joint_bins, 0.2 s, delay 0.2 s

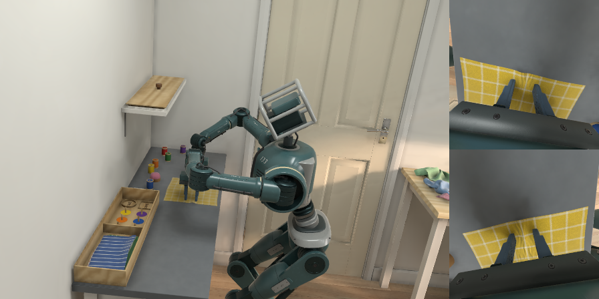R joints 110 58 -119 113 -84 75 142, 418 -266 793, 0 0 -100, -100 0 0, 36. L joints 93 1 -97 85 -87 83 -7, 417 -76 793, 0 0 -100, 100 0 0, 37. Torso joints 246. Base. Camera 249 1734 1752, 2 -93 -36, -99 -5 9

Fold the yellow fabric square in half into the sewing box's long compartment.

128 128 128 128 128 128 128 38 128 128 128 128 128 128 127 23 128 128 128 128
